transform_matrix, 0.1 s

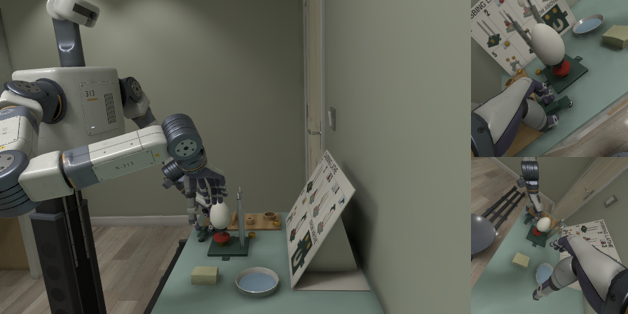R 532 -203 1032, 0 0 -100, -2 100 0, 96, tips 15 -12 123, 21 106 124, 4 106 125, -13 107 122, -28 104 102. L 402 90 835, 0 -11 -99, -100 -4 0, 30, tips 15 -24 124, 24 -69 125, 6 -70 125, -10 -40 66, -21 -39 60. Base. Camera 853 -913 1340, -30 93 -24, 95 29 -6
right matrix: -1.000 -0.017 -0.003 0.532 -0.017 1.000 -0.004 -0.203 0.003 -0.003 -1.000 1.032; gripper: 0.096; thumb: 0.015 -0.012 0.123; index: 0.021 0.106 0.124; middle: 0.004 0.106 0.125; ring: -0.013 0.107 0.122; little: -0.028 0.104 0.102
left matrix: 0.038 -0.999 0.000 0.402 -0.993 -0.038 -0.109 0.090 0.109 0.004 -0.994 0.835; gripper: 0.030; thumb: 0.015 -0.024 0.124; index: 0.024 -0.069 0.125; middle: 0.006 -0.070 0.125; ring: -0.010 -0.040 0.066; little: -0.021 -0.039 0.060
base: 0.000 0.000 0.000

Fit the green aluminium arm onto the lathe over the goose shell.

right matrix: -1.000 -0.017 -0.003 0.532 -0.017 1.000 -0.004 -0.203 0.003 -0.004 -1.000 1.032
left matrix: 0.038 -0.999 0.001 0.402 -0.993 -0.038 -0.109 0.090 0.109 0.004 -0.994 0.836; gripper: 0.021; thumb: 0.015 -0.029 0.124; index: 0.024 -0.064 0.125; middle: 0.006 -0.065 0.125
